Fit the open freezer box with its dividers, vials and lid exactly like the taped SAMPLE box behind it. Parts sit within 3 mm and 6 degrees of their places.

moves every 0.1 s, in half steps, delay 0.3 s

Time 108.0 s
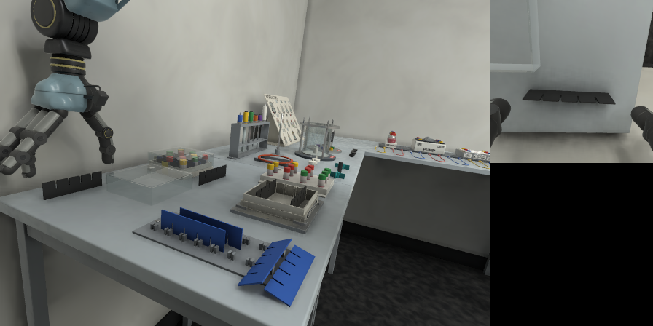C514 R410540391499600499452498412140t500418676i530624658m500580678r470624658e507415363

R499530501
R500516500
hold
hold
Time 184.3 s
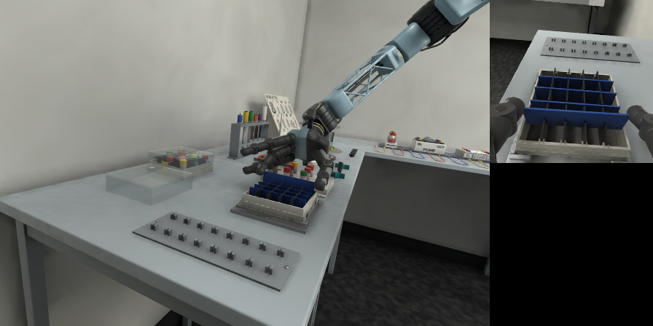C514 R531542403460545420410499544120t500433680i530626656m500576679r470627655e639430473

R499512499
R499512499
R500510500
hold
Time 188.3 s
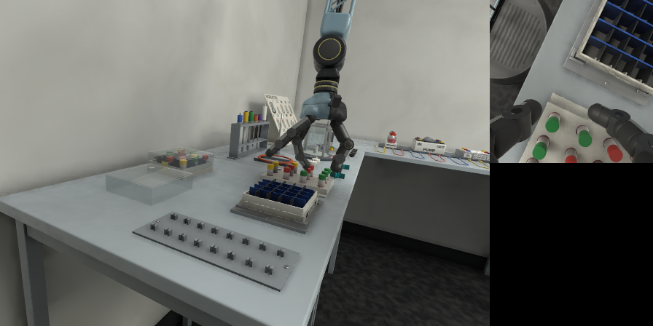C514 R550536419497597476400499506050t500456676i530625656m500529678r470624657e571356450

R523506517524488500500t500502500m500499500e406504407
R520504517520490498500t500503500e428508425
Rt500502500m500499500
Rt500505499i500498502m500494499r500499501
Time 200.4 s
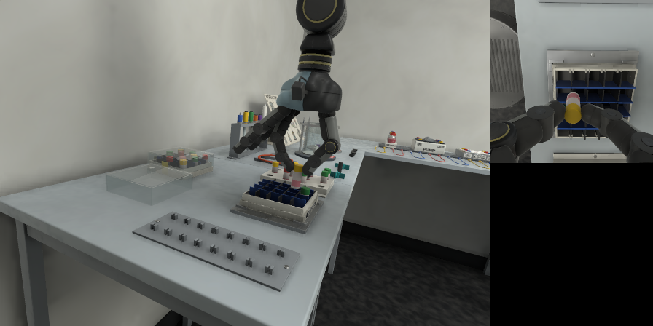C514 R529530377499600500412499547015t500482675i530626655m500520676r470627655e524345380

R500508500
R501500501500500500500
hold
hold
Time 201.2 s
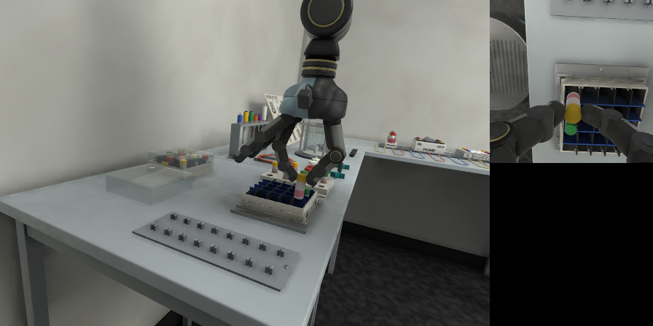C514 R529533374499600500411499546015t500482675i530626655m500520676r470627655e522348379

R500532500
R501526501
R500516500
R500510500
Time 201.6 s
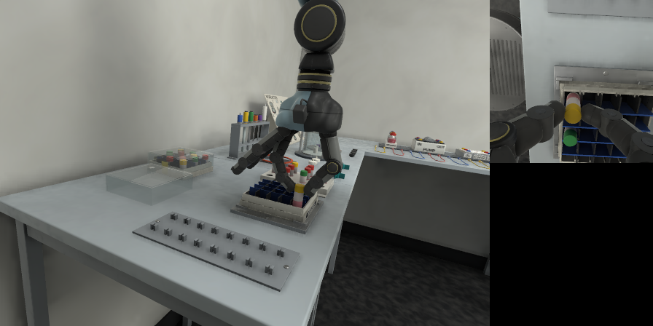C514 R529539374501600500411501546015t500482675i530626655m500520676r470627655e519354379

R500504500
hold
hold
Rt500497499m500502499
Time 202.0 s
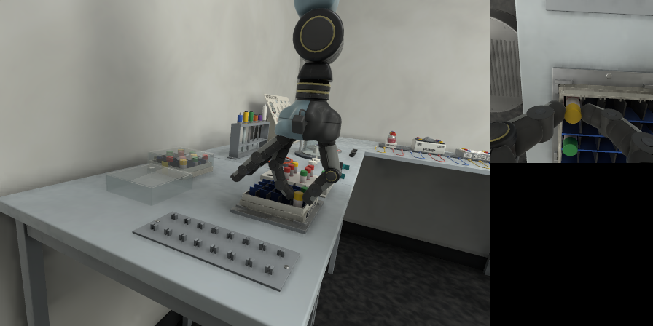C514 R529542375501600500411501546015t500482675i530626655m500520676r470627655e518358380

hold
hold
Rt500496500m500503500
Rt500496501m500505502
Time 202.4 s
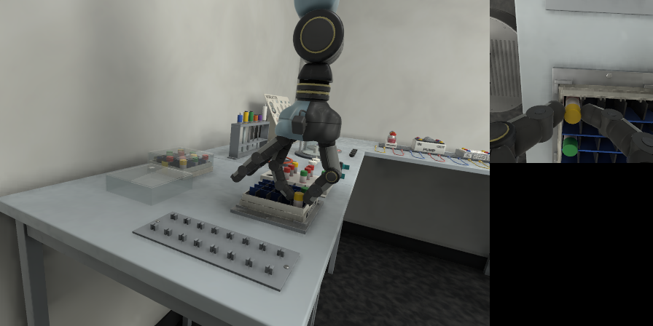C514 R529542375501600500411501546017t500480675i530626655m500521676r470627655e518358380

Rm500503501
Rm500502501
Rm500501501
hold
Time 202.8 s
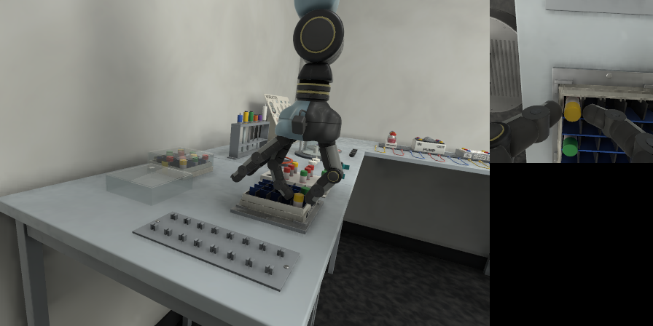C514 R529542375501600500411501546025t500477675i530626655m500524676r470627655e518358380

hold
R504478507t500497501i500498502m500499501r500498502
R506460522500502500500
R516464560500510500500
R528486598500520500500t500499500
R534498622500532500500
R536500628500538500500
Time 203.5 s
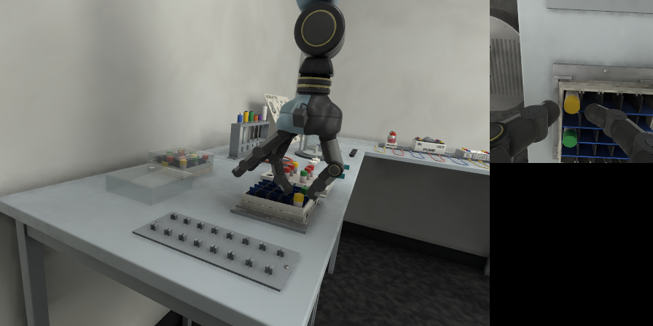C514 R530538376501600500411501546028t500474676i530625656m500526678r470626656e520354381

R538498627501540501500
R535500627501540501500
R531500619501536501500
R529504605500530500500
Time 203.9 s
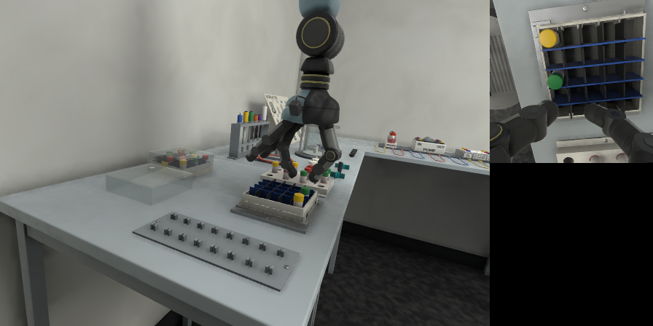C514 R536537399501600500422501562029t500473676i530625657m500525678r470625657e529352403

R521518578501522501500
R514534549500514500500
R506538522
R501532507
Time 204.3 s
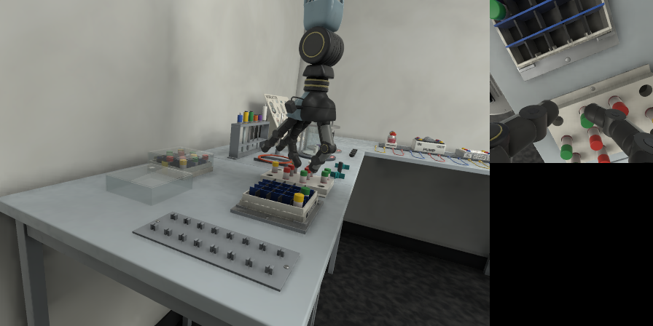C514 R543537425500600500442500581029t500473676i530625657m500525678r470625657e544353426

R500518500501500501500
hold
hold
R500500497
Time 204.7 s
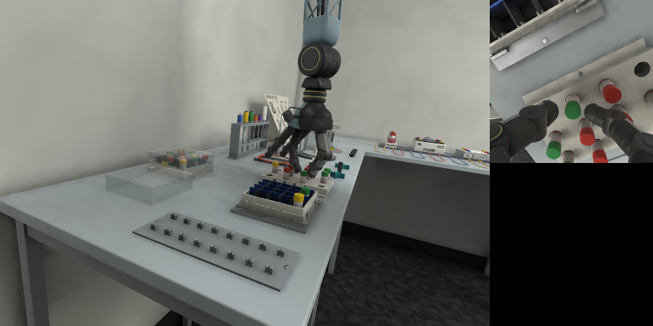C514 R544543429500600499445501584029t500473676i530625657m500525678r470625657e545359430

hold
hold
Rt500503501i500502498m500498501r500502498
Rt500506499m500495499
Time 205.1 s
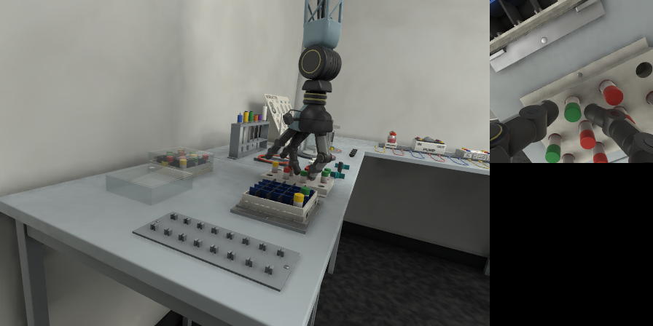C514 R545544429500600500445500584029t500473676i530625657m500525678r470625657e545360431

Rt500506499
Rt500507498m500495498
Rt500506498m500495498
Rt500506499m500495499
Rt500505499m500495498
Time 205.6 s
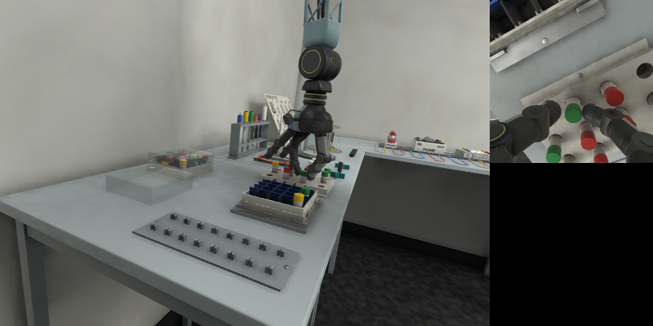C514 R544544429500600500445500584020t500478676i530626655m500521678r470627655e545360430

hold
hold
R500476500
R499450496
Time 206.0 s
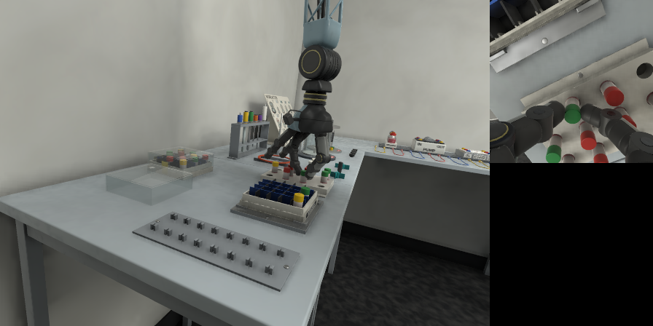C514 R544544429500600500445500584015t500481675i530626655m500520677r470627655e545360430

R490430477500492500500
R482432449500480500500
R469454417500464500500
R465478397500454500500
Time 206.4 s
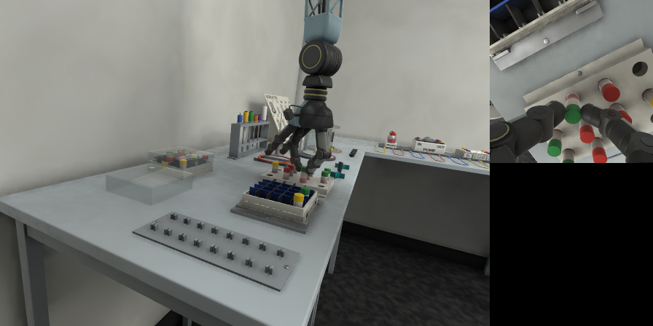C514 R544538429500600500445500584015t500482675i530626655m500520677r470627655e546352427

R465492392500450500500
R466494402500456500500
R471496416499466499500
R476498433499474499500
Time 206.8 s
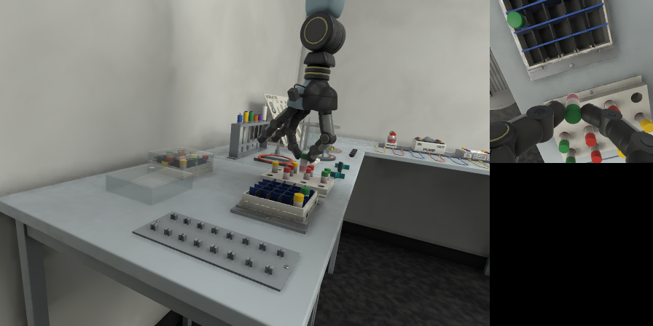C514 R539530414499600500428499570015t500482675i530627655m500520677r470627655e540345415

R485510459500484500500
R494520481500492500500
R499518496
R500508500
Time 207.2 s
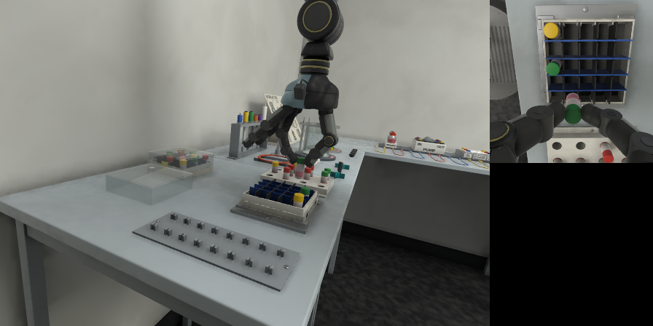C514 R533529397500600500413500549015t500482675i530627655m500520677r470627655e531345398

hold
hold
R501504499499500501500
R501508499
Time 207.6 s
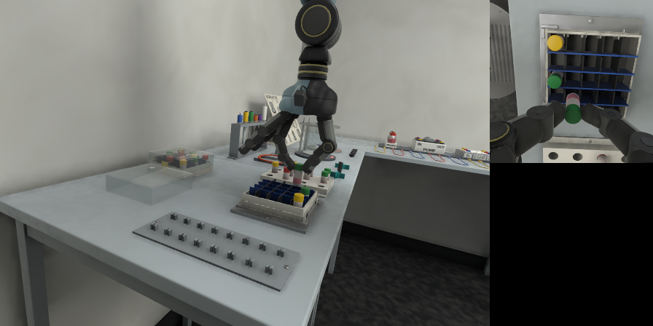C514 R532532394500600500411500546015t500482675i530627655m500520677r470627655e528348396

R501512499
R500516500
R500526500501500501500
R500534500
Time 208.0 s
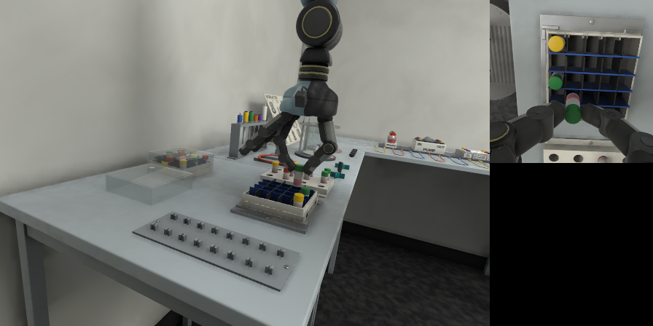C514 R532533394499600499411500546015t500482675i530627655m500520677r470627655e528349397

R500534500
R500530500
R500520500
R500512500
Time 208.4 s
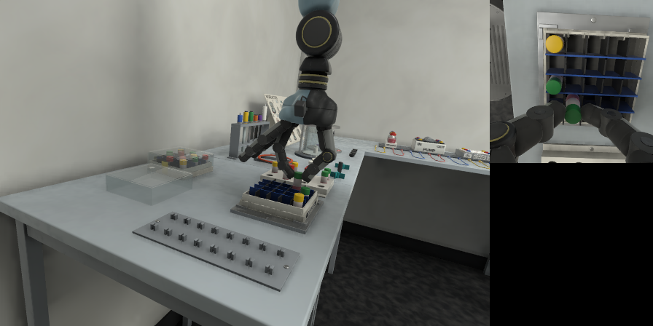C514 R532538394499600500411499546015t500482675i530627655m500520677r470627655e526353398

hold
hold
hold
Rt500497500m500502499
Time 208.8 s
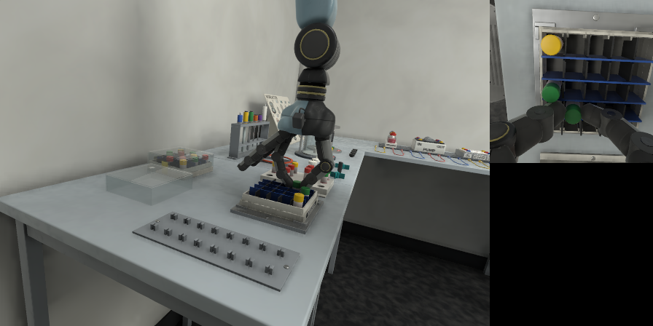C514 R532542394499600500411499546015t500482675i530627655m500520677r470627655e524358399

Rt500496500
hold
Rm500503500
Rm500505501
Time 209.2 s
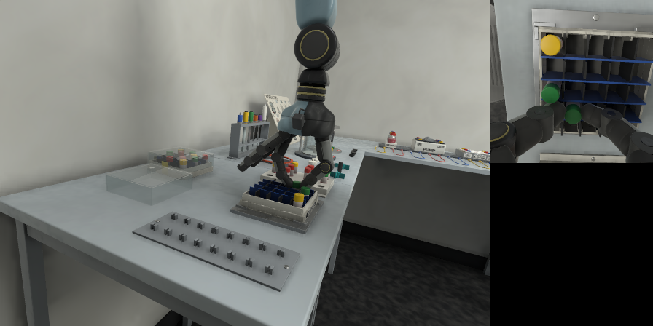C514 R532543394499600500411499546016t500481675i530627655m500520677r470627655e524358399

Rm500504501
Rt500500501m500502501
Rm500501501
Rt500500501
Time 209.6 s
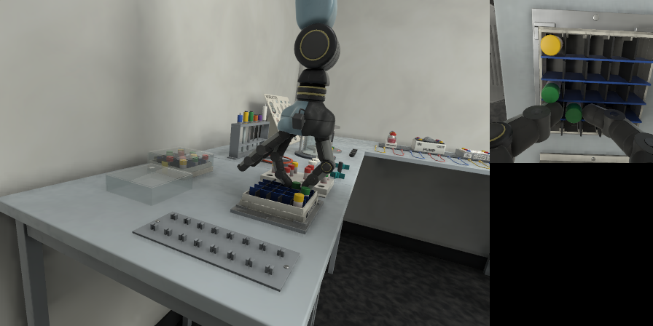C514 R532543394499600500411499546022t500478675i530627655m500524676r470627655e524358399

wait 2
R502482509t500495500i500498502m500499501r500498502
R502466523
R502468562m500499500
R503486599499500499500
R503498623
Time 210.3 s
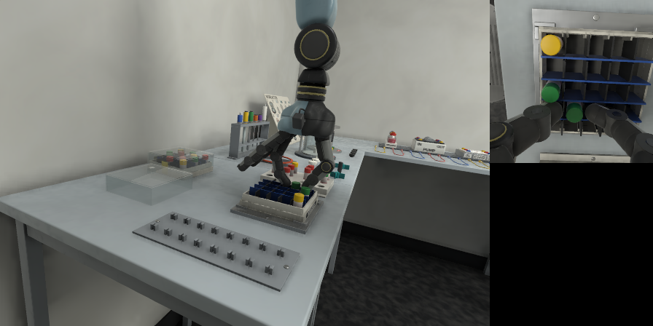C514 R532542394499600500411499546026t500477676i530626655m500526678r470627655e525357399

R503500626
R505498616
R504500604
R503516578501500499500
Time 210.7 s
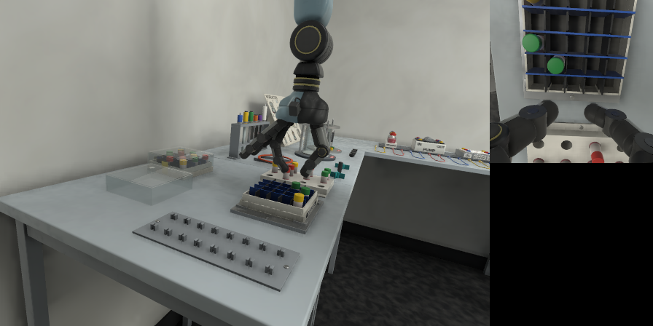C514 R533537415500600499411500545029t500473676i530625657m500525678r470625657e536353416

R501530550
R499536520
R500530506
R501518499
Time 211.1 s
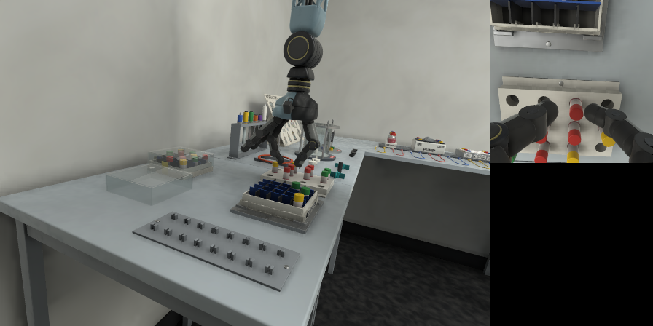C514 R534538433500600499411500545029t500473676i530625657m500525678r470625657e543354426

R500506500
hold
hold
Rt500506499i500502498m500495499r500502498
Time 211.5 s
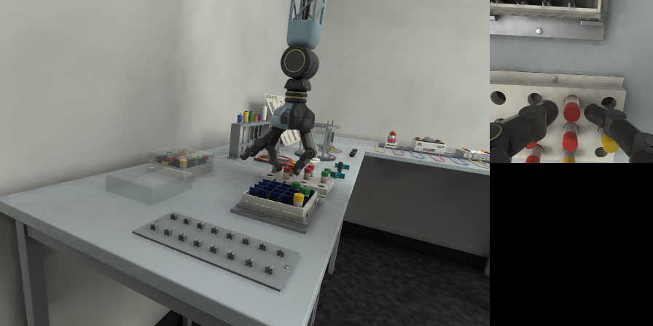C514 R534544436500600500411500545029t500473676i530625657m500525678r470625657e542360428

hold
Rt500506499
Rt500506499m500495498
Rt500506499m500495498
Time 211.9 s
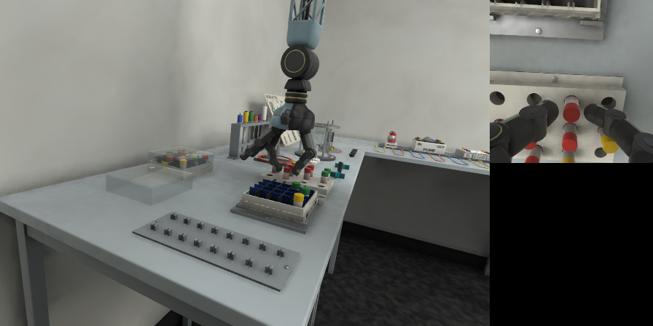C514 R534544436500600500411500545023t500476676i530626656m500522677r470626656e542360428

Rt500506499m500495498
Rm500495498
Rt500505499
hold
